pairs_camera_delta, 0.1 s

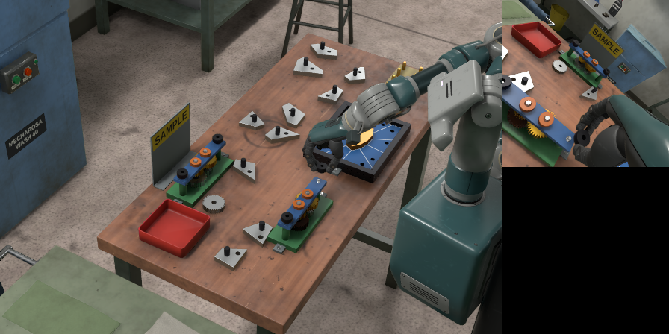R 164 -3 1916, -3 77 63, -91 -28 30, 18, tips 15 30 124, 24 63 126, 6 63 125, -10 43 56, -22 41 51. Base. Camera 1347, 3 -76 -65

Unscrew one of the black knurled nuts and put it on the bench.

position x=+6 y=-7 z=+6 rotation rx=-0.5 ry=+18.8 rz=+15.0 grip=-15 thumb thumb_x=+2 thumb_y=+17 thumb_z=-5 index index_x=-2 index_y=-9 index_z=-4 middle middle_x=-1 middle_y=-7 middle_z=-3 ring ring_x=+0 ring_y=-1 ring_z=+0 little little_x=+1 little_y=+0 little_z=+0
